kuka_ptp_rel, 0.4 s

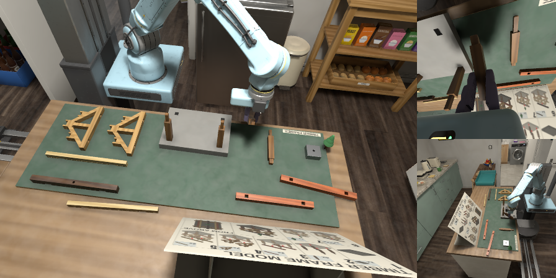R joints 42 33 6 85 -29 70 39, 497 -365 127, -1 -10 -100, 100 -1 -1, 17. Torso joints 479. Camera 396 -907 727, -3 60 -80, 99 11 4

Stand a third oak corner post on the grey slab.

PTP_REL {A1 -9.01, A2 -8.09, A3 -6.11, A4 14.52, A5 -12.29, A6 -14.65, A7 21.03}
GRIP(0.0)
SET_torso({t1 -1.1})
